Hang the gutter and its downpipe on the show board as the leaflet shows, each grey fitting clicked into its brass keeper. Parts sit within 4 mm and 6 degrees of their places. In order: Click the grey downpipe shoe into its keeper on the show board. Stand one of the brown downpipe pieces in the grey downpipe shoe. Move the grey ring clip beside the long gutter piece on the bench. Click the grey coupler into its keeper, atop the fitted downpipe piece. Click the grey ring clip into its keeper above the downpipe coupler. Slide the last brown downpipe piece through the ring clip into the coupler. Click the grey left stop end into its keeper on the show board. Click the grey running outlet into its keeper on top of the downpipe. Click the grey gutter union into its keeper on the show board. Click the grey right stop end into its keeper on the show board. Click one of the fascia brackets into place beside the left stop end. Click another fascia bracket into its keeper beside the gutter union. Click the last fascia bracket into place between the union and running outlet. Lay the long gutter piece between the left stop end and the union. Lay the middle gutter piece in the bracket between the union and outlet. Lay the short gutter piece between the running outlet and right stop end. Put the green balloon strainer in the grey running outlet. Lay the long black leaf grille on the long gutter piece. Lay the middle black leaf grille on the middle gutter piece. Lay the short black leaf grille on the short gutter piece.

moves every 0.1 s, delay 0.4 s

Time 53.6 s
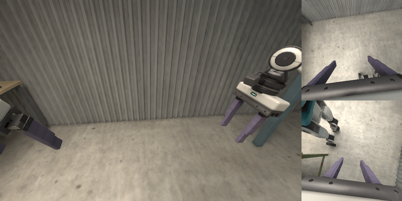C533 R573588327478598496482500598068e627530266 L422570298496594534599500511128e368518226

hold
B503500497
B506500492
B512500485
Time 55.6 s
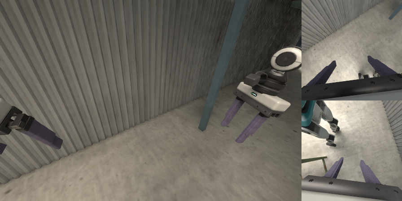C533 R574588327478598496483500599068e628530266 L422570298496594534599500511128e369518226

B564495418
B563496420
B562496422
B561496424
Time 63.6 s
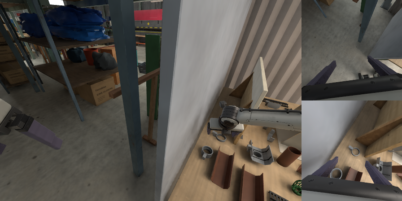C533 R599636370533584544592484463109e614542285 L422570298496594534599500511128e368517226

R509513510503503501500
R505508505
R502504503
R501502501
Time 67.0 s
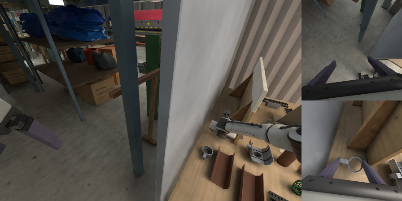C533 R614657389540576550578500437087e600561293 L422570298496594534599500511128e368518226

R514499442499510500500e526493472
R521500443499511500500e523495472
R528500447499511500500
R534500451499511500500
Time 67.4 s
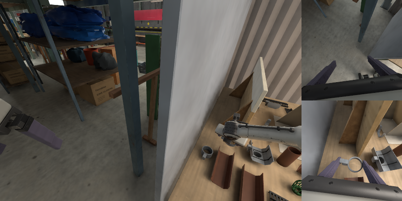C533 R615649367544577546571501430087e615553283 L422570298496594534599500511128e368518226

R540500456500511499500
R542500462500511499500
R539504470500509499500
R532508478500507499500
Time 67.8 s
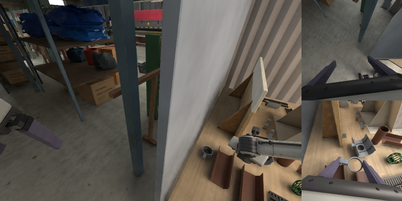C533 R624648343550578538559501419087e626550270 L422570298496594534599500511128e368518226

R521516486500505499500
R511521493
R504518498
R501510499
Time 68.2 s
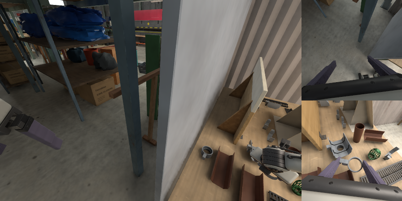C533 R640648327556577530547500412087e633549256 L422570298496594534599500511128e368518226

R499505500
hold
R500501500
hold
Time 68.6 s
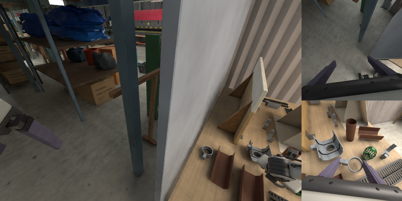C533 R648656322558577527542500409087e632551257 L422570298496594534599500511128e368518226

hold
hold
R502505502501501500500
R503510504501501501500
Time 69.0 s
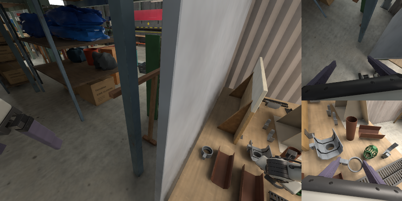C533 R648658322558577527542500409087e632552258 L422570298496594534599500511128e368518226

R502510503
R501508501
R500507500
R500505500
R500503500
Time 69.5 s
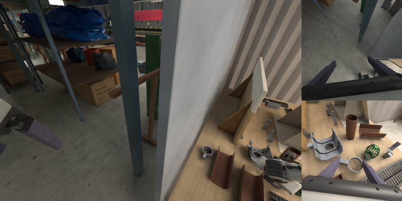C533 R649661323558577527541501409087e631553259 L422570298496594534599500511128e368518226

hold
hold
R500503499501501500515
hold
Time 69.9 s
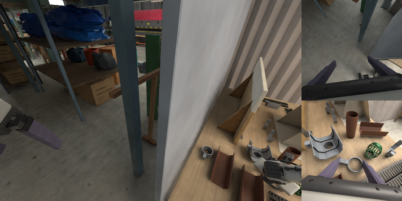C533 R649663323558577527541501409087e630554261 L422570298496594534599500511128e368518226

R500504499
hold
hold
hold
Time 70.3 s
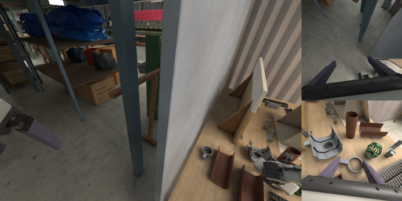C533 R649663323559576527541501409087e630554261 L422570298496594534599500511128e369518226

hold
R496497493
R490488490
R486479493
R483477493
R485480494
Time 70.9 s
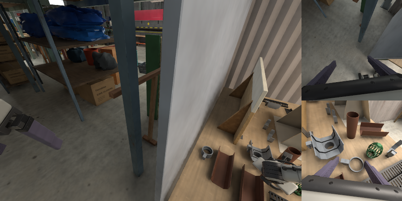C533 R649663324559576528541501409101e630555262 L422571298496594534599500511128e369518226

R489485495
R492490497
R495494498
R498497499
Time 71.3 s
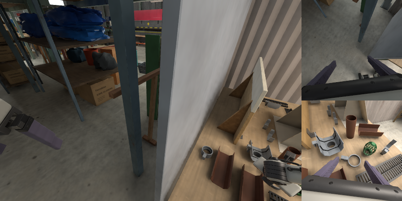C533 R643656320558577527541502409102e633551257 L422570298496594534599500511128e369518226

hold
hold
R498490502497497500467
R494480505494493500500
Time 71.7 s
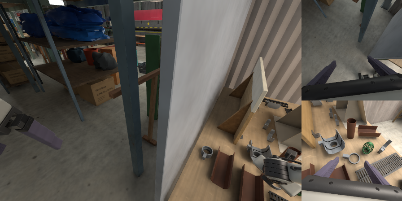C533 R639651318558577527541502409102e634550254 L422570298496594534599500511128e368518226

R487482510487484501500
R481489516480475502500
R477496520477469502500
R474499521476465503500
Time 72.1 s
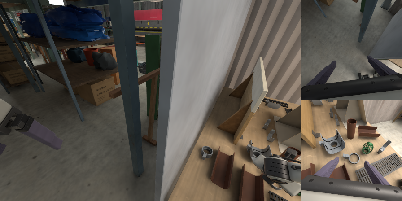C533 R638649318558577527542500409102e634549253 L422570298496594534599500511128e368518226

R474500520477463503500e493494520
R474500520480462504500
R474499521482461505500
R473500521483460505500
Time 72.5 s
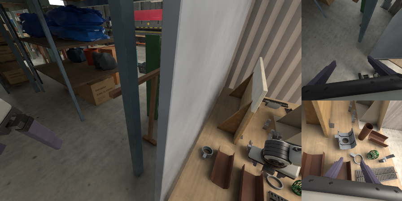C533 R631644325547585523570480432069e634548255 L422570298496594534599500511128e368518226

R473500520485460506500
R473499520487459507500
R474499520489459507500
R474499520491459508500
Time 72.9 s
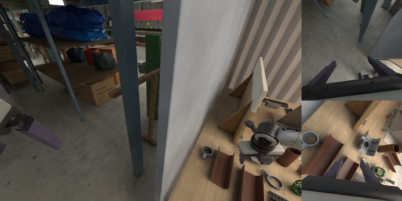C533 R619643334530594517595471489069e630546263 L422570298496594534599500511128e368518226

R474499520493458509500e484503522
R474499520495458509500e482502522
R474498520497458510500
R474499519499459511500
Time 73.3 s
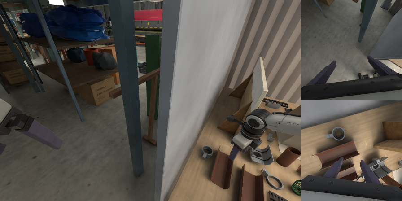C533 R607643343512599510584485552069e625546272 L422570298496594534599500511128e368518226

R476504518501463510500
R478509515502469509500
R482515510502477507500
R488519506502486504500
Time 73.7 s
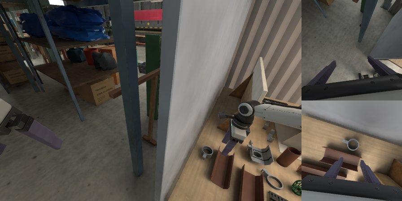C533 R597643350496600503545499589069e617548282 L422570298496594534599500511128e368518226

R493516503502493502500
R497510501
R499505500
R500502500
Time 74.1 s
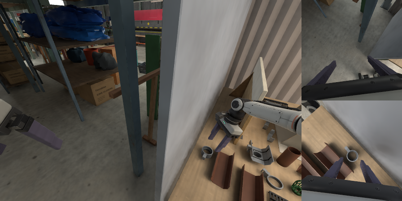C533 R586645357480598497495502600069e607555289 L422571298496594534599500511128e368518226

hold
hold
R498511499500501500507
R495523498500501499500
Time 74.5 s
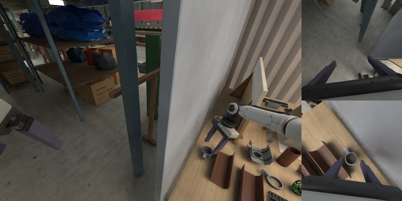C533 R583651358477597497485500599069e604559291 L422570298496594534599500511128e368518226

R493527498
R494524500
R496518500
R498510499500500500460e494503504
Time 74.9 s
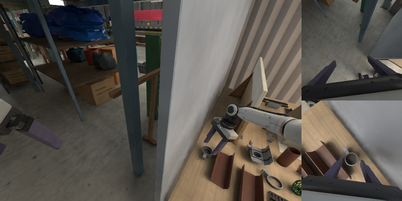C533 R583653358477597497486500599069e604560291 L422570298496594534599500511128e368518226

R499504500500500500460
R500502501500500500460
R500501500500500500460
R500501500500500500490
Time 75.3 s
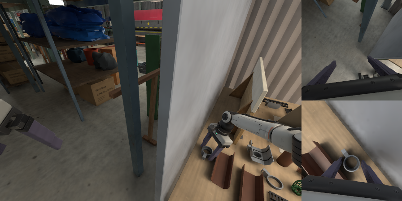C533 R580664357478597497486500599076e599566292 L422571298496594534599500511128e368518226

R500501500500500500490
R500501500500500500490
hold
hold
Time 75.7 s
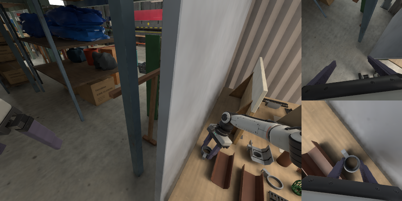C533 R580665358478597497486500599057e598566293 L422570298496594534599500511128e368518226

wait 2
R500487499
R500471499500502500500
R502456498499508499500
R503447494498516497500
R506444490497526496500e530462482
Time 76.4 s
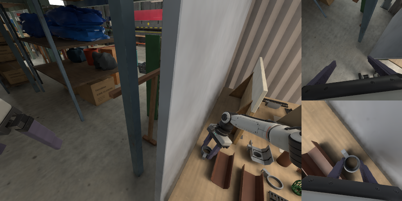C533 R580665358478597497486500599056e597566293 L422570298496594534599500511128e368518226

R507446487497535495500
R508452485497540495500
R508458484498543495500
R509463484499545496500
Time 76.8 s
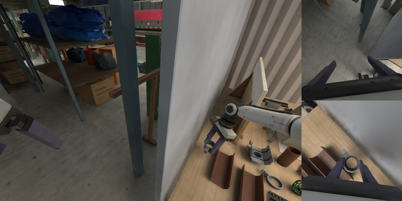C533 R581647356480598499499501600056e608554288 L422570298496594534599500511128e368518226

R509467485500545497500e514484481
R509469485502545498500e513486481
R509469485503545498500e512490481
R509468485504545499500e510493483
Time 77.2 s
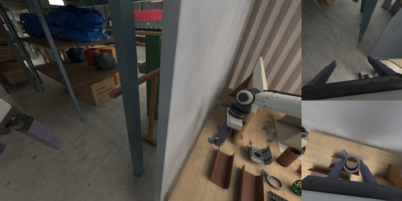C533 R584628351488599505547502588056e620542279 L422570298496594534599500511128e368518226

R508468485505544500500e509495484
R508469485506544500500e508495485
R509470485507543501500e507496486
R508472486508539502500e506496487
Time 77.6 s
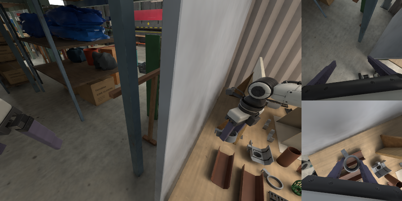C533 R589611344500599513595496530056e626536270 L422570298496594534599500511128e368518226

R507476488508534502500
R506481491506527502500
R504485493505521502500
R502490495504514501500
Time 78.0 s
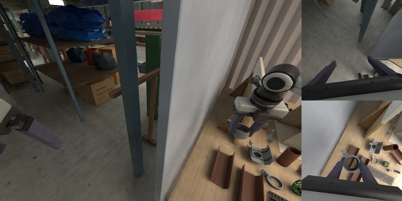C533 R593597337511597520593497464056e630534263 L422570298496594534599500511128e368518226

R501494497502508500500
R501497499501504500500
hold
hold
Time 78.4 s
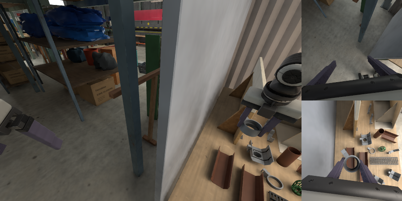C533 R595588333517596524570505428056e631533259 L422571298496594534599500511128e368518226

hold
B498500502
B494500506
B488500513
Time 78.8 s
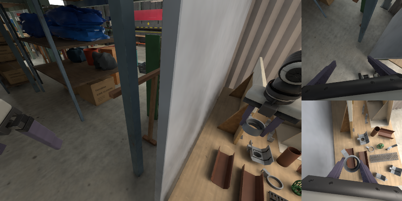C533 R596587332519595524564507423056e632533259 L422571298496594534599500511128e368518226

B482500520
R499499499 B476499527
R499499500 B470499533
B464499540
L499500498 B459498546
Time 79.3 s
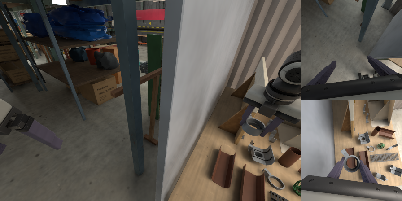C533 R596587332519595524564507423056e631533258 L422571298496594534599500511128e368518226

B454498551
L500499499 B450498556
R500499500 B446497560
R499499500 B442496565
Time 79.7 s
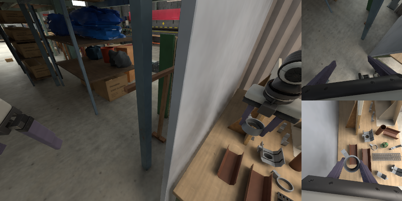C533 R595587332519595524564507423056e631533259 L422571298496594534599500511128e368518226

B438496569
B435496572
B433495575
R500500500 L500500499 B431495577
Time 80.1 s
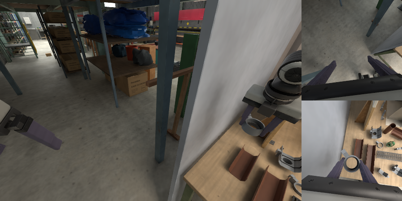C533 R596587332519595524564507423056e631533259 L422571298496594534599500511128e368518226

B430495579
B429495580
B428494580
B428494580
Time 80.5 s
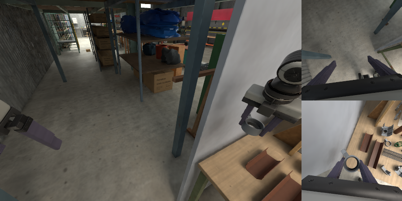C533 R595587332519595524564507423056e632533259 L422571298497594534599499511128e369518226

B429495579
B431495578
B432495576
B434495574
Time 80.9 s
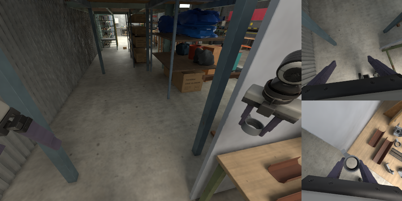C533 R595587332519595524564507423056e630533259 L422571298497594534599499511128e369519217

B437496571
B441497567
B444497562
R501500500 B448497558
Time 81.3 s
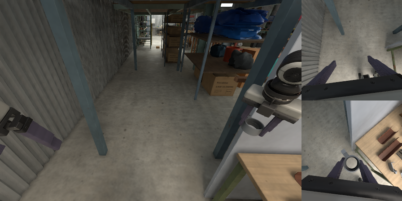C533 R595587332519595524564507423056e631533260 L422571298497594534599499511128e368519225

B452497553
L501500501 B457498548
B463499542
B468499536
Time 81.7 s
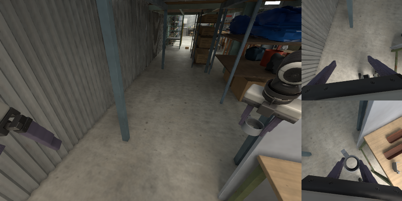C533 R595587332519595524564507423056e631533260 L422571298497594534599499511128e368519225

B474499530
R501500500 L501500501 B479500523
B485500516
R501500500 B492500509
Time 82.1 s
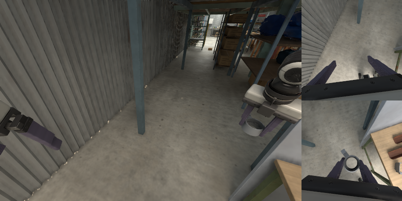C533 R595587332519595524564507423056e631533260 L422570298496594534599500511128e368519226

B497500505
B496500507
B489500515
B482500525
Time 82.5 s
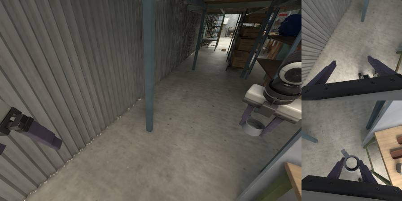C533 R596587332519595524564507423056e631533259 L422570298496594534599500511128e368518226

R499499498 B475499534
B469499543
R499500500 B464499551
B459498558
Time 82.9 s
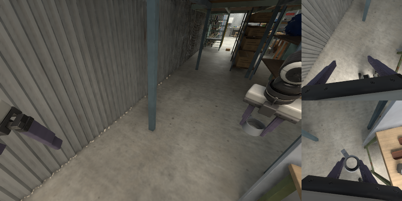C533 R596587332519595524564507423056e631533258 L422571298496594534599500511128e368518225

L499500499 B454497564
R500499500 B451497569
L500499498 B448496574
B446496577
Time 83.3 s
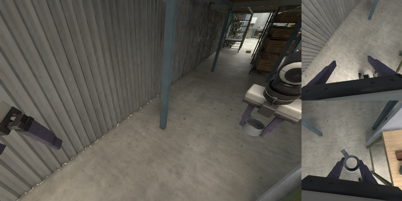C533 R595587332519595524564507423056e631533259 L422571298496594534599500511128e368518226

B445496578
B445496579
B445496579
B446496577
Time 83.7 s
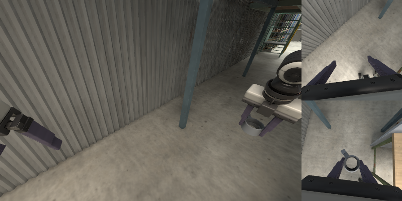C533 R595587332519595524564507423056e631533259 L422571298496594534599500511128e368518225

L500500500 B448496574
B451497570
B454497565
B459498558
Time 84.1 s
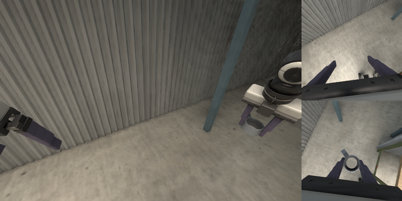C533 R595587332519595524564507423056e631533260 L422570298497594534599499511128e368519225

R501500500 L501500501 B464498551
B469499544
B475499536
B482499527
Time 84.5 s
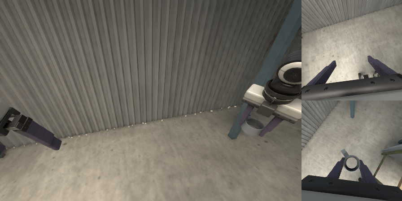C533 R595587332519595524564507423056e631533260 L421571298497594534599499511128e368519226

R501500500 B488500517
R502501500 L501500502 B494500508
hold
hold
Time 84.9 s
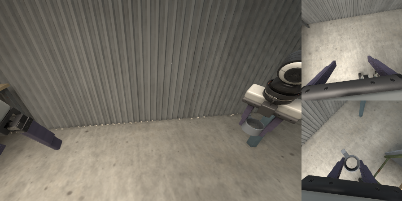C533 R595587332519595524564507423056e631533260 L422570298496594534599500511128e368519226

hold
hold
hold
hold
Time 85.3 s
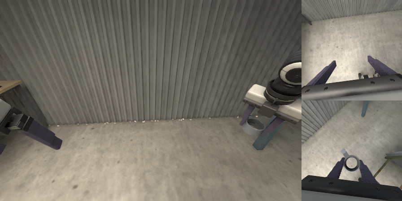C533 R596587332519595525564507423056e632533259 L422570298496594534599500511128e368518226

hold
hold
B496500500
B489500500
